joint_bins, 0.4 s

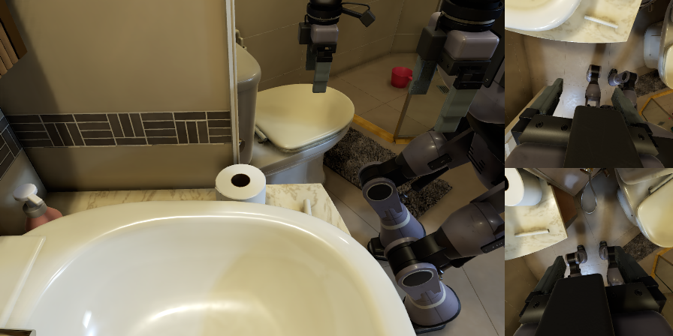R joints 94 12 -84 84 -87 97 -108, 450 -27 244, 0 0 -100, 0 -100 0, 94. L joints -29 129 51 124 126 -84 58, 325 240 334, 0 0 -100, 0 -100 0, 94. Torso joints 256. Camera 616 700 630, -2 -74 -68, -100 3 0

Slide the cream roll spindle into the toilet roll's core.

130 128 129 127 129 130 128 255 128 128 131 126 130 125 128 255 99
